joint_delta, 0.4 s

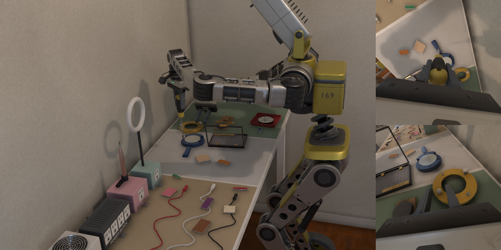R joints 45 34 -40 49 -69 79 -95, 539 -202 36, 8 86 -50, 100 -9 0, 34. L joints 96 17 -85 69 -87 98 104, 528 75 236, 0 0 -100, 78 -63 0, 32. Torso joints 366. Base. Camera -142 1696 949, 33 -84 -42, -94 -33 -8

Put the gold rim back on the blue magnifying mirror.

R500492498492498496494500 L500500500500500500500468 B500500500
